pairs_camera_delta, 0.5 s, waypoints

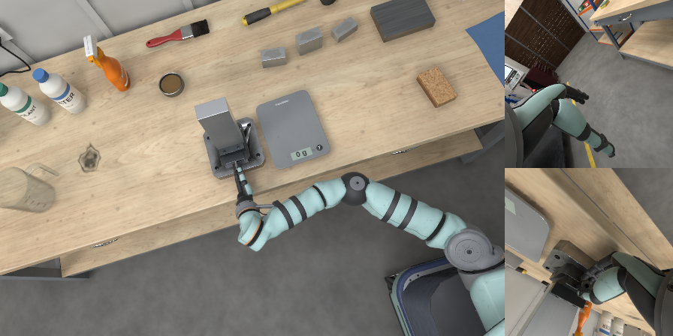R -37 6 1108, -25 -96 10, -11 13 98, 13, tips 12 27 104, 18 51 105, 4 55 106. L 274 471 838, 15 29 95, 95 -30 -6, 81, tips 13 10 103, 18 -89 104, 3 -90 105. Camera 1105, -14 -29 -95

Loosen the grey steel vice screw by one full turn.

R: position x=-2 y=-1 z=-2 rotation rx=+9.6 ry=+30.7 rz=-10.6 grip=-13 thumb thumb_x=-5 thumb_y=+16 thumb_z=-6 index index_x=-1 index_y=-9 index_z=-3 middle middle_x=+0 middle_y=-9 middle_z=-4 | L: position x=+0 y=+0 z=+0
